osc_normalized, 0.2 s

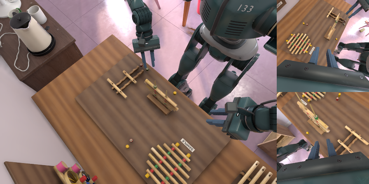R 381 -136 997, 30 44 -85, 82 -57 0, 25. L 430 213 1115, 17 -55 -81, -95 -30 0, 25. Base. Camera 679 217 1721, -21 -36 -91, -72 68 -10

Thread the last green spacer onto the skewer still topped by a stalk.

[-0.050, -0.092, -0.040, -0.129, 0.098, -0.175, 0.54, 0.000, 0.000, 0.000, 0.000, 0.000, 0.000, 0.54, 0.000, 0.000, 0.000]
